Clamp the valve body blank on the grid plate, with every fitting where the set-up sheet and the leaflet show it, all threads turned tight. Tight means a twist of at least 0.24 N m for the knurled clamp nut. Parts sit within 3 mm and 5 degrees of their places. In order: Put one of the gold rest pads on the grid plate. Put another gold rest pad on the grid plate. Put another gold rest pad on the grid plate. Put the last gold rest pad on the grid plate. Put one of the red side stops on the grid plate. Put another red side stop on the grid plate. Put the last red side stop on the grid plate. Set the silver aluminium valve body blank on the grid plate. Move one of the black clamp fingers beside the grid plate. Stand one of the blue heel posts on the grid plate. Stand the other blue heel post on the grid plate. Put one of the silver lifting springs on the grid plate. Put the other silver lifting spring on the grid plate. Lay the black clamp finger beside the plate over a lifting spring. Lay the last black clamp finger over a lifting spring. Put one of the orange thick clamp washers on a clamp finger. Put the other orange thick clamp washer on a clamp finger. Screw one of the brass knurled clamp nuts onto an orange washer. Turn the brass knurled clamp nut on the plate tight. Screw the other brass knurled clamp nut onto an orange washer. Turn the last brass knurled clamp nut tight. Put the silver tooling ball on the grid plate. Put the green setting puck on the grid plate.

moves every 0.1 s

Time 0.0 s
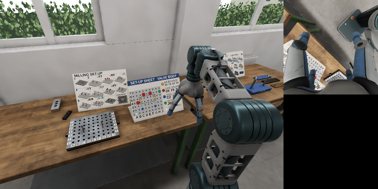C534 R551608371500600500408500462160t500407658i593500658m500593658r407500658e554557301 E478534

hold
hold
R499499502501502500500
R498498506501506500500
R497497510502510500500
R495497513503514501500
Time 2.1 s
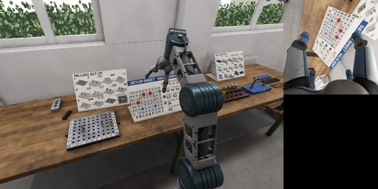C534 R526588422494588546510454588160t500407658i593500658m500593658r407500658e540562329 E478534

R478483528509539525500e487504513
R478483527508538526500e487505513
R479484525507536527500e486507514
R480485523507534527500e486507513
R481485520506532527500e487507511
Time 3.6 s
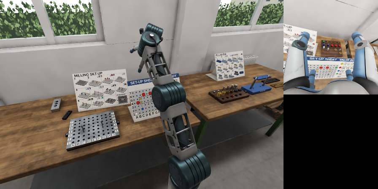C534 R502570448491563577591537481160t500407658i593500658m500593658r407500658e520571345 E478534

hold
hold
R500499500500500500500
R500500500
hold
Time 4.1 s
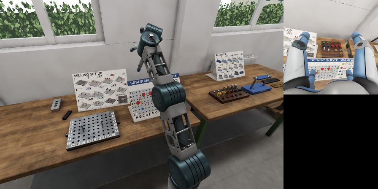C534 R502569448491562578590539479160t500407658i593500658m500593658r407500658e520571344 E478534

B500500498
B502500491
B504500480
B506500469
R502500501 B507500459
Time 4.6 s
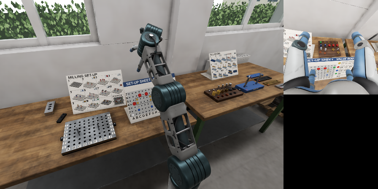C534 R502569448491562578590539479160t500407658i593500658m500593658r407500658e520571344 E478534

B509500451
B511499443
R501500500 B512499436
B513499431
B513499427
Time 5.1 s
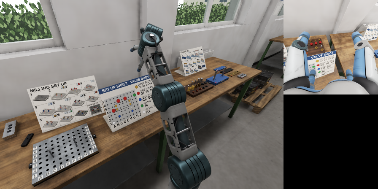C534 R502569448491562578590539479160t500407658i593500658m500593658r407500658e520571345 E478534

B514499424
R501500500 B515499423
B515499423
B514499425
B513499428
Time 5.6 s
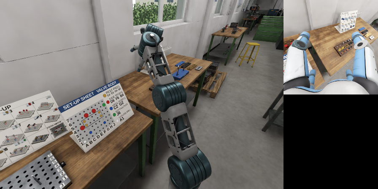C534 R502569448491562578590539479160t500407658i593500658m500593658r407500658e521571344 E478534

B512499433
B512499439
B510499447
R499500500 B508499456
R499499499 B507499465
